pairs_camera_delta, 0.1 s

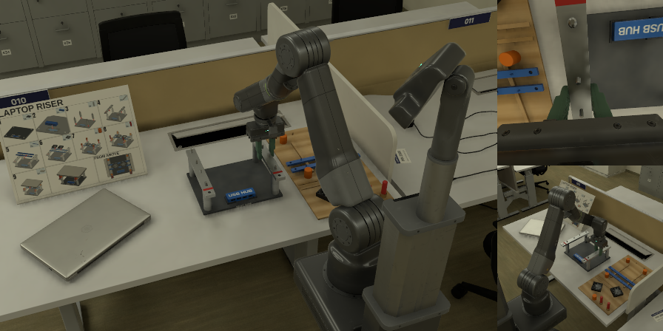R 53 -37 1875, 2 79 61, -95 21 -25, 29. Base. Camera 1213, -2 -79 -61

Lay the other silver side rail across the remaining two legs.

position x=+0 y=+2 z=+1 rotation rx=-0.1 ry=+0.0 rz=+0.0 grip=-9 | base forward=+0 left=+0 turn_left=+0.0
